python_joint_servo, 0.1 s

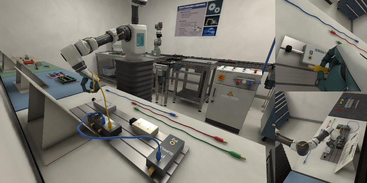R joints 10 72 77 95 -89 -94, 362 -590 107, 10 -23 -97, 19 96 -21, 0, tips 17 36 106, 19 56 108, 7 45 63, -11 43 56, -22 42 51. Torso joints 435. Base. Camera 1021 -786 385, -73 57 -38, 62 79 0
arm.servo_j([0.167, 1.257, 1.346, 1.667, -1.548, -1.640])
arm.gripper.move(0.000)
arm.move_thumb(0.017, 0.036, 0.106)
arm.move_index(0.019, 0.056, 0.108)
arm.move_middle(0.007, 0.045, 0.063)
arm.move_ring(-0.011, 0.043, 0.056)
arm.move_little(-0.022, 0.042, 0.051)
torso.move(0.435)
base.move(0.000, 0.000, 0.000)

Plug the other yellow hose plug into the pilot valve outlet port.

arm.servo_j([0.199, 1.199, 1.449, 1.533, -1.392, -1.492])
arm.move_thumb(0.021, 0.061, 0.089)
arm.move_index(0.024, 0.033, 0.090)
arm.move_middle(0.007, 0.044, 0.063)
arm.move_little(-0.021, 0.041, 0.052)
